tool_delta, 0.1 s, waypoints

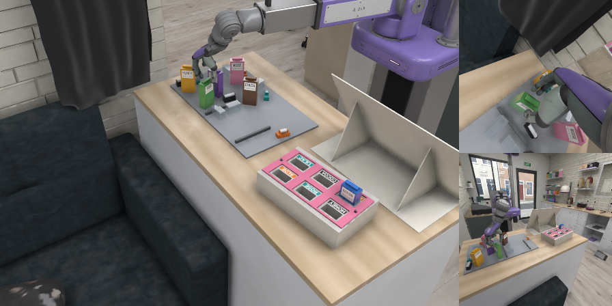R -72 865 1383, 11 99 -9, -78 14 61, 41, tips 15 20 122, 24 76 123, 6 76 123, -8 31 78, -18 32 70. Base. Camera 1869, 1 65 76, 100 -1 0

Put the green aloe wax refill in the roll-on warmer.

R500503519t500500500i500499500m500499500r500500499l501499499 B500500500
